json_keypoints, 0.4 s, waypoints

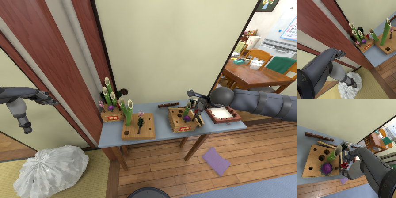R 504 -296 173, -1 0 -100, 92 -38 -1, 24, tips 15 26 124, 24 64 125, 6 65 125, -10 42 58, -21 41 53. L 377 359 331, 0 0 -100, -100 0 0, 96, tips 15 12 123, 21 -106 124, 4 -106 125, -13 -107 122, -28 -104 102. Camera 143 10 601, 74 -4 -67, -5 -100 1
{"right": {"points": [504.4, -296.5, 292.8, 483.5, -287.7, 172.9, 524.1, -304.4, 172.6], "thumb": [15.0, 25.9, 124.2], "index": [23.8, 64.3, 125.1], "middle": [6.3, 65.4, 124.7], "ring": [-9.8, 42.3, 58.2], "little": [-21.5, 41.2, 52.9]}, "left": {"points": [377.3, 359.4, 451.4, 319.1, 359.5, 331.5, 435.1, 359.5, 331.3], "thumb": [15.1, 12.0, 123.1], "index": [21.1, -105.7, 124.2], "middle": [4.0, -106.2, 125.3], "ring": [-12.5, -106.9, 121.5], "little": [-28.1, -104.4, 102.2]}}

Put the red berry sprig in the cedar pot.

{"right": {"points": [504.7, -296.2, 282.4, 490.7, -290.2, 162.5, 517.6, -301.3, 162.3], "thumb": [16.0, 31.4, 123.2], "index": [23.3, 60.8, 124.2], "middle": [6.2, 63.2, 124.1], "ring": [-9.9, 42.3, 58.0], "little": [-21.1, 41.3, 53.1]}, "left": {"points": [377.2, 359.4, 451.4, 319.0, 359.5, 331.5, 435.0, 359.5, 331.3]}}
